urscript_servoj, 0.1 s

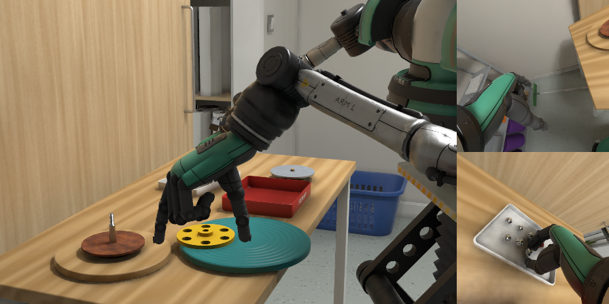R joints 44 89 -77 78 61 -25 55, 393 -660 819, -2 0 -100, 78 -63 -2, 24, tips 14 27 124, 24 67 126, 6 65 125, -10 42 59, -21 40 54. L joints 43 67 -44 136 44 -82 59, 421 200 1002, 0 0 -100, -100 0 0, 64, tips 15 7 124, 15 -100 125, 6 -44 74, -10 -40 66, -21 -39 60. Torso joints 308. Base. Camera 423 933 1292, -5 -97 -25, -100 5 -1
servoj([0.7610, 1.5541, -1.3477, 1.3578, 1.0583, -0.4353, 0.9597]) # right
rq_move(191) # right
set_thumb([0.014, 0.027, 0.124]) # right
set_index([0.024, 0.067, 0.126]) # right
set_middle([0.006, 0.065, 0.125]) # right
set_ring([-0.010, 0.042, 0.059]) # right
set_little([-0.021, 0.040, 0.054]) # right
servoj([0.7517, 1.1622, -0.7623, 2.3700, 0.7734, -1.4325, 1.0323]) # left
rq_move(86) # left
set_thumb([0.015, 0.007, 0.124]) # left
set_index([0.015, -0.100, 0.125]) # left
set_middle([0.006, -0.044, 0.074]) # left
set_ring([-0.010, -0.040, 0.066]) # left
set_little([-0.021, -0.039, 0.060]) # left
set_torso([0.308])
set_base([0.000, 0.000, 0.0000])

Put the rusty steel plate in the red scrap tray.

servoj([0.7630, 1.5592, -1.3454, 1.3633, 1.0615, -0.4395, 0.9563]) # right
rq_move(187) # right
set_thumb([0.014, 0.026, 0.124]) # right
set_middle([0.006, 0.067, 0.125]) # right
set_ring([-0.010, 0.041, 0.063]) # right
set_little([-0.021, 0.039, 0.057]) # right
set_thumb([0.016, 0.007, 0.124]) # left
set_index([0.015, -0.101, 0.125]) # left
set_middle([0.006, -0.044, 0.073]) # left
set_ring([-0.010, -0.041, 0.066]) # left
set_little([-0.021, -0.039, 0.059]) # left
set_base([0.000, 0.000, 0.0002])
